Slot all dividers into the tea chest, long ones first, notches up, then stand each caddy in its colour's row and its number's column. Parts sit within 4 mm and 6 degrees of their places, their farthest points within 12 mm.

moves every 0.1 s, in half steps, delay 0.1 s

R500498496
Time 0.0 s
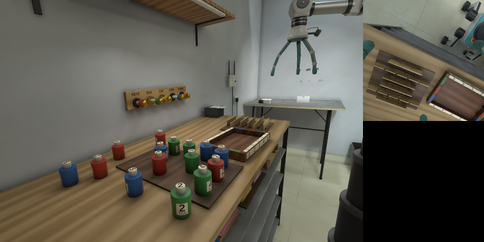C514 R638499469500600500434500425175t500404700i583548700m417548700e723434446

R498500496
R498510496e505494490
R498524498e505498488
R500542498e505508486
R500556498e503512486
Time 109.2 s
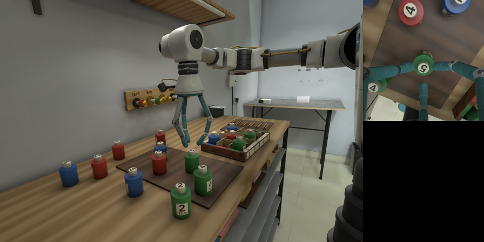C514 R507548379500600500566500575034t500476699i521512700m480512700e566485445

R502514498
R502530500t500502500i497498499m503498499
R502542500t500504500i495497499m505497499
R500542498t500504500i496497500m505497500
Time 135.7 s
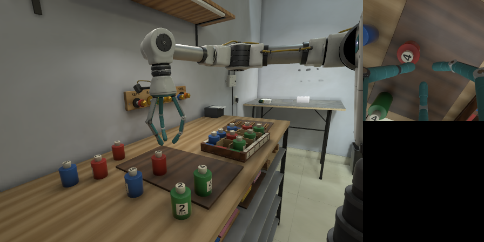C514 R486548384501600500566499575033t500477699i520512699m480511700e559481433

hold
hold
hold
hold
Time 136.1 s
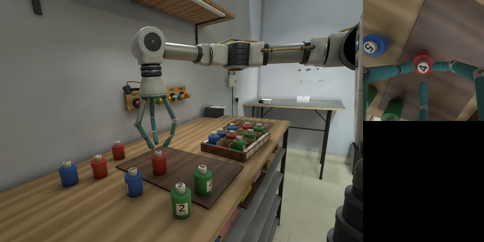C514 R481548379501600500566499575033t500477699i520512699m480511700e556481426

hold
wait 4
R502512500
R502526500t500502500i498499500m503498499
R502538498t500504500i496497500m505497499
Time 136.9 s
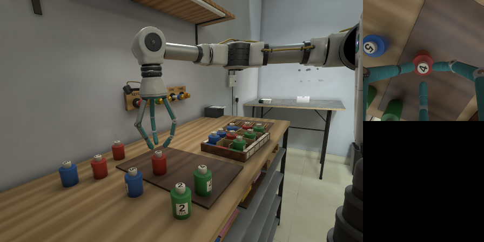C514 R481549379500600500566500575033t500477699i520512699m480511700e556481427

R502540498m505497500
R502530498t500504500i496498500m504498500
R502520498t500504500i496498500m504498500
R500510498i496498500m504498500
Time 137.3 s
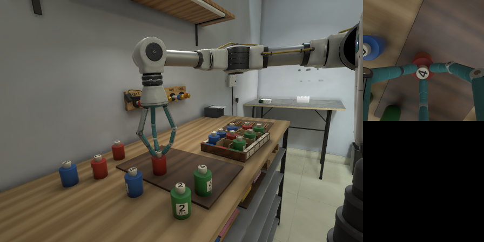C514 R481555379500600500566500575022t500482699i515509699m486508699e556484427

Rt500499500i496498500m499500500
R500500498t500502500i497498499m503498499
R500496498t500508498i491495497m511494496
R500484498t500510497i488493495m513492495
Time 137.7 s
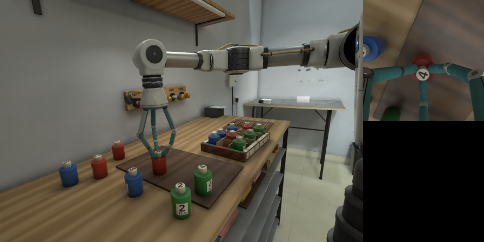C514 R481556379500600500566500575019t500483699i513508700m487508700e556485427

R502470498
R502456498
R502450498
R502460498
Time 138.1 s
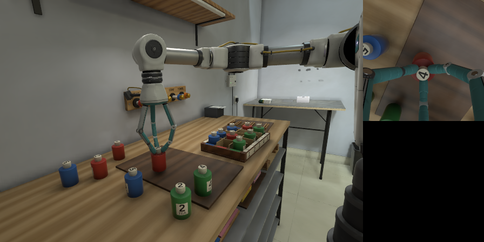C514 R481552379500600500566500575017t500484699i512507699m488507699e556483427

hold
Rt500510496i486492494m514492494
Rt500512496i485491494m516491494
Ri484490493m517490493
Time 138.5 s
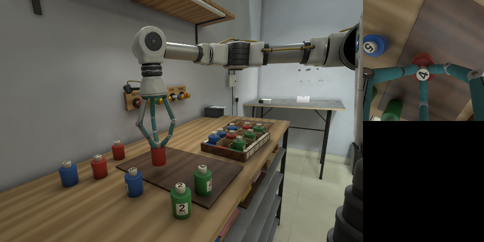C514 R481548379500600500566500575017t500484698i512507699m488507699e556481427

hold
R500494498
R502474498
R506450502
R527432518
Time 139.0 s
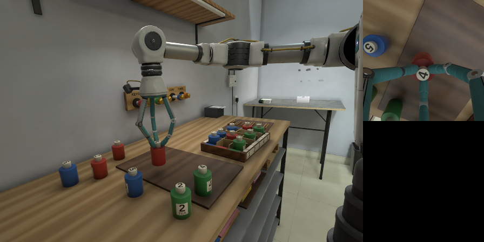C514 R481547379500600500566500575017t500484698i512507699m488507699e556481427

R553428536
R583444561
R606464579
R621482588
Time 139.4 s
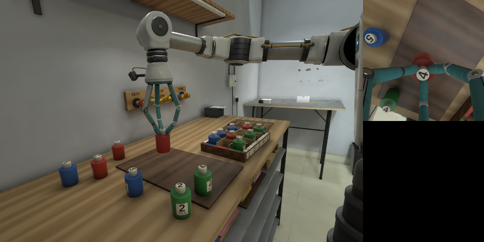C514 R487537384500600500566500575017t500484698i512507699m488507699e560476434

R627494592498500498500
R629498592
R627500592
R627500590500500496500
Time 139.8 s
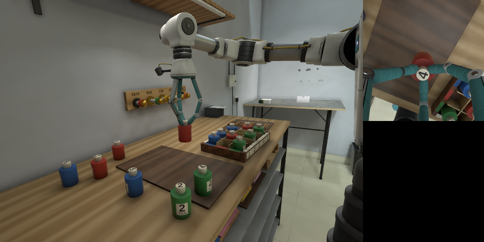C514 R506536398499600500566501575017t500484698i512507699m488507699e574476454

R627500590
R625500590
R625500590
R625500590
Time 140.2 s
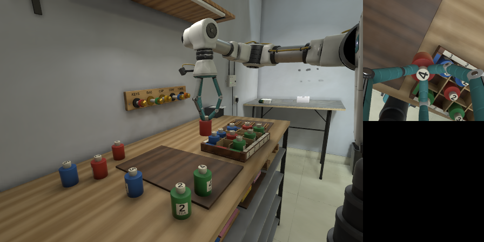C514 R526536413500600500566500575017t500484698i512507699m488507699e592478469

R625500590t500510497i487493495m514492494
R625498590t500508498i489494496m511493496
R625500590
R625500590502500496500
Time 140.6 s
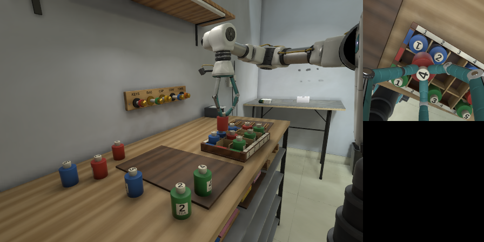C514 R545536427500600500567500575017t500484699i512507699m488507699e614480480

R620500586
R603498572
R582498557
R551498534
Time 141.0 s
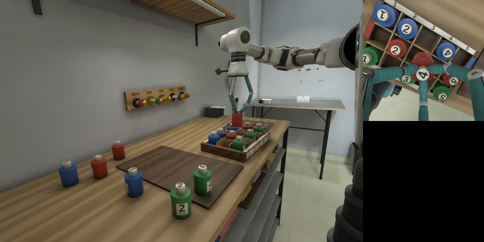C514 R564536442501600500567499575017t500484699i512507699m488507699e638482485

hold
hold
hold
hold
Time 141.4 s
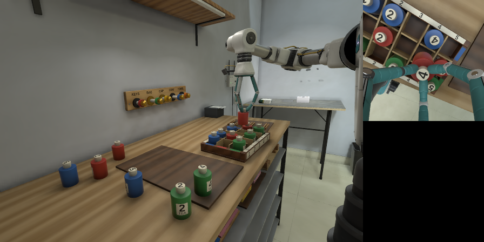C514 R570537446502600500566499575017t500484699i512507699m488507699e646482485

hold
hold
R498496496
hold
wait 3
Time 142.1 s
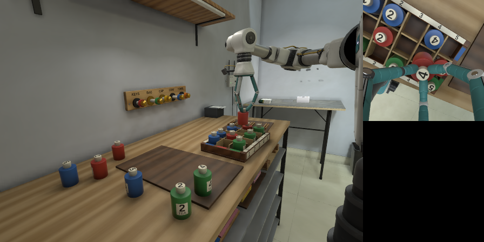C514 R570536446502600500567498575017t500484699i512507699m488507699e646482485

R500520498498500502500
R502542498e524516500
R502564498
R502574498
R502576498
